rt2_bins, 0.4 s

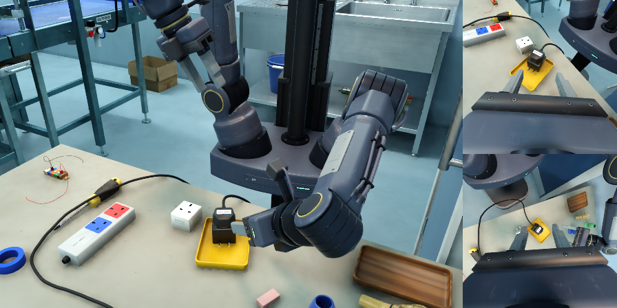R 384 -129 316, -10 45 -89, 40 83 38, 50. L 540 13 120, -58 -58 -58, -71 71 0, 67. Camera 1098 143 591, -83 -26 -50, -30 95 0

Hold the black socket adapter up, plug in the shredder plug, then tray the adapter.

1 128 128 128 128 128 128 139 128 128 128 128 128 128 99
